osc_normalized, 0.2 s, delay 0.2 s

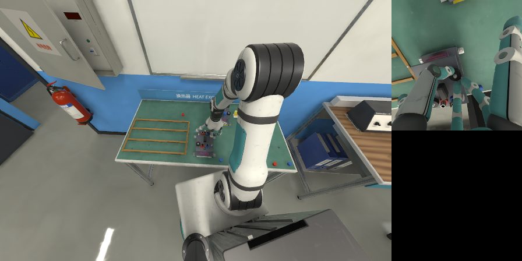R 450 -75 112, 0 0 -100, -100 -2 0, 22, tips 0 -22 148, 112 -36 130, 10 14 146, -10 15 148, -112 -36 130. Base. Camera 11 167 828, 56 -16 -82, -27 -96 0

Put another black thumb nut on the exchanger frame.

[-0.024, -0.122, 0.009, 0.000, 0.000, 0.000, 0.59, 0.000, -0.018, -0.007, 0.000, 0.000, 0.000, 0.023, 0.028, -0.001, -0.016, 0.008, -0.009, 0.000, 0.000, 0.000, 0.000, 0.000, 0.000]
